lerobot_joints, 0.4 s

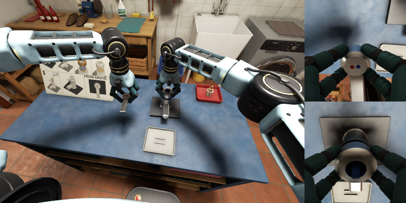R joints 89 1 -94 52 -88 86 -42, 560 5 980, 0 0 -100, 5 -100 0, 36, tips 19 -25 130, 19 27 131, -19 27 130, -19 -26 130. L joints 113 46 -110 109 -77 83 -27, 449 171 1043, 0 1 -100, 7 -100 -1, 15, tips 20 15 128, 19 -16 129, -19 -17 130, -19 18 130. Torso joints 739. Base. Head 9 51. Camera 130 13 1433, 62 10 -78, 16 -99 0
{"right_j1.pos": 89.3, "right_j2.pos": 1.1, "right_j3.pos": -94.3, "right_j4.pos": 52.2, "right_j5.pos": -88.0, "right_j6.pos": 86.2, "right_j7.pos": -41.7, "right_grip.pos": 33, "right_thumb_x.pos": 19.2, "right_thumb_y.pos": -25.4, "right_thumb_z.pos": 129.8, "right_index_x.pos": 18.6, "right_index_y.pos": 27.2, "right_index_z.pos": 130.8, "right_middle_x.pos": -18.6, "right_middle_y.pos": 27.1, "right_middle_z.pos": 130.5, "right_ring_x.pos": -18.6, "right_ring_y.pos": -25.9, "right_ring_z.pos": 130.4, "left_j1.pos": 112.5, "left_j2.pos": 45.7, "left_j3.pos": -109.6, "left_j4.pos": 108.9, "left_j5.pos": -76.6, "left_j6.pos": 82.8, "left_j7.pos": -26.5, "left_grip.pos": 13, "left_thumb_x.pos": 20.2, "left_thumb_y.pos": 14.7, "left_thumb_z.pos": 128.1, "left_index_x.pos": 18.6, "left_index_y.pos": -16.2, "left_index_z.pos": 129.4, "left_middle_x.pos": -18.6, "left_middle_y.pos": -17.4, "left_middle_z.pos": 130.1, "left_ring_x.pos": -18.6, "left_ring_y.pos": 17.7, "left_ring_z.pos": 130.0, "t1.pos": 739.0, "forward.pos": 0.0, "left.pos": 0.0, "turn_left.pos": 0.0, "pan.pos": 8.9, "tilt.pos": 51.0}

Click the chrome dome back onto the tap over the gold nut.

{"right_j1.pos": 88.1, "right_j2.pos": 0.8, "right_j3.pos": -94.9, "right_j4.pos": 51.4, "right_j5.pos": -88.5, "right_j6.pos": 85.0, "right_j7.pos": -42.0, "right_grip.pos": 19, "right_thumb_x.pos": 18.2, "right_thumb_y.pos": 2.8, "right_thumb_z.pos": 118.7, "right_index_x.pos": 20.6, "right_index_y.pos": -17.8, "right_index_z.pos": 104.8, "right_middle_x.pos": -16.6, "right_middle_y.pos": -17.9, "right_middle_z.pos": 104.5, "right_ring_x.pos": -17.1, "right_ring_y.pos": 17.1, "right_ring_z.pos": 105.9, "left_j1.pos": 112.5, "left_j2.pos": 45.7, "left_j3.pos": -109.6, "left_j4.pos": 108.8, "left_j5.pos": -76.6, "left_j6.pos": 82.8, "left_j7.pos": -26.6, "left_grip.pos": 0, "left_thumb_x.pos": 18.2, "left_thumb_y.pos": -8.3, "left_thumb_z.pos": 116.0, "left_index_x.pos": 18.6, "left_index_y.pos": 22.4, "left_index_z.pos": 102.8, "left_middle_x.pos": -18.6, "left_middle_y.pos": 22.7, "left_middle_z.pos": 102.2, "left_ring_x.pos": -18.6, "left_ring_y.pos": -22.4, "left_ring_z.pos": 102.1, "t1.pos": 739.0, "forward.pos": -0.1, "left.pos": 0.0, "turn_left.pos": 0.0, "pan.pos": 8.9, "tilt.pos": 51.0}
